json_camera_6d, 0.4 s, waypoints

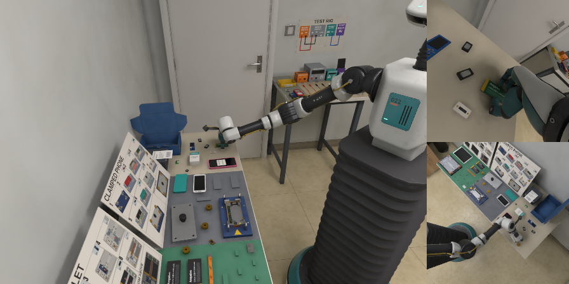R 51 20 1512, 4 84 54, -4 -54 84, 17, tips 18 24 107, 18 68 108, 6 44 66, -10 40 59, -21 40 53. Base. Camera 839, -4 -84 -54
{"arm": {"position": [0.051, 0.020, 1.512], "rotation": [-0.998, 0.054, -0.007, -0.035, -0.542, 0.840], "gripper": 0.017, "thumb": [0.018, 0.024, 0.107], "index": [0.018, 0.068, 0.108], "middle": [0.006, 0.044, 0.066], "ring": [-0.010, 0.040, 0.059], "little": [-0.021, 0.040, 0.053]}, "base": [0.000, 0.000, 0.000]}

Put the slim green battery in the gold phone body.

{"arm": {"position": [0.050, -0.022, 1.457], "rotation": [-0.993, 0.095, -0.067, -0.108, -0.536, 0.838], "gripper": 0.003, "thumb": [0.017, 0.027, 0.105], "index": [0.019, 0.061, 0.106], "middle": [0.006, 0.045, 0.065], "ring": [-0.010, 0.041, 0.058], "little": [-0.021, 0.041, 0.052]}, "base": [0.000, 0.000, 0.000]}
